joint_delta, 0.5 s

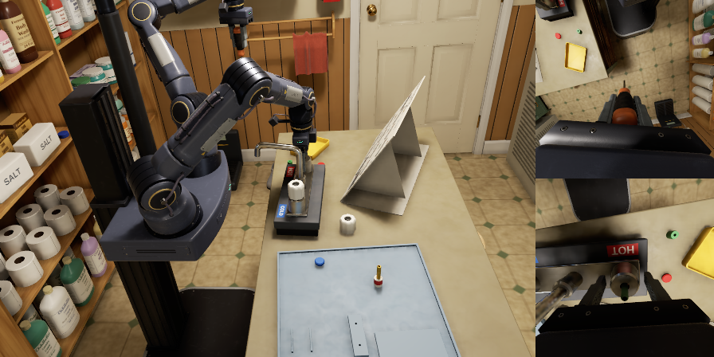R joints -33 61 18 81 -35 60 71, 412 144 95, 0 0 -100, 6 100 0, 68. L joints -23 -28 -38 89 -37 105 45, 189 490 381, 0 -1 -100, -94 34 -1, 29. Torso joints 576. Base. Camera 488 -1055 867, -14 81 -57, 99 10 -10

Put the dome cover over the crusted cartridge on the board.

R502513493503494482502500 L500500500500500500500471 B500500500
